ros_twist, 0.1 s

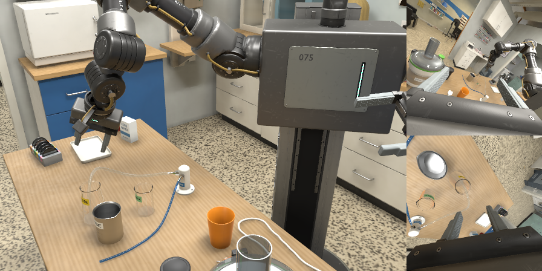R 340 -580 226, -22 -40 -89, 23 -91 35, 55. L 420 50 364, 26 -96 -7, -88 -27 39, 110. Camera 1096 -141 665, -87 -17 -45, -19 98 -1

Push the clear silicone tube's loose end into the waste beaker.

right_twist: {linear: {x: 0.000, y: 0.000, z: 0.000}, angular: {x: 0.00, y: 0.00, z: 0.00}}
right_gripper: {position: 0.055}
left_twist: {linear: {x: 0.000, y: 0.000, z: 0.000}, angular: {x: 0.00, y: 0.00, z: 0.00}}
left_gripper: {position: 0.110}
